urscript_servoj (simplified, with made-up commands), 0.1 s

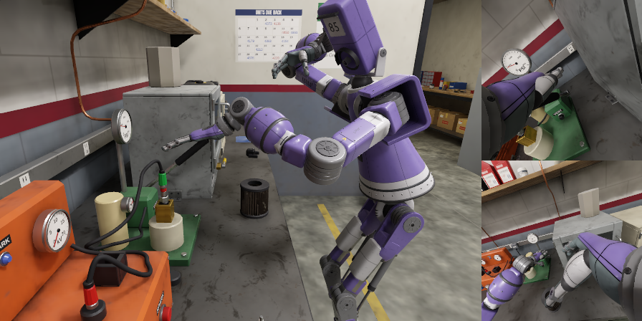R joints 138 46 -52 142 89 -94 137, 316 -27 1350, 27 71 -65, 94 -32 5, 96, tips 15 -12 123, 21 106 124, 4 106 125, -13 107 122. L joints 84 41 -52 99 34 -74 46, 636 181 1081, 26 0 -97, -97 0 -26, 28, tips 56 -104 74, 26 -141 101, 4 -153 102, -17 -145 97. Torso joints 475. Camera 491 1111 1388, 0 -95 -31, -100 0 0
right: servoj([2.4071, 0.7966, -0.9052, 2.4850, 1.5481, -1.6360, 2.3918])
right: rq_move(0)
right: set_thumb([0.015, -0.012, 0.123])
right: set_index([0.021, 0.106, 0.124])
right: set_middle([0.004, 0.106, 0.125])
right: set_ring([-0.013, 0.107, 0.122])
left: servoj([1.4623, 0.7127, -0.9139, 1.7221, 0.6016, -1.2942, 0.7955])
left: rq_move(180)
left: set_thumb([0.056, -0.104, 0.074])
left: set_index([0.026, -0.141, 0.101])
left: set_middle([0.004, -0.153, 0.102])
left: set_ring([-0.017, -0.145, 0.097])
set_torso([0.475])

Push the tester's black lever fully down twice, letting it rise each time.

right: servoj([2.4090, 0.7942, -0.9052, 2.4832, 1.5486, -1.6367, 2.3919])
left: servoj([1.5223, 0.6662, -0.9080, 1.6242, 0.6533, -1.3226, 0.7419])
left: set_thumb([0.055, -0.104, 0.074])
left: set_index([0.027, -0.143, 0.097])
left: set_middle([0.005, -0.154, 0.102])
left: set_ring([-0.017, -0.144, 0.097])
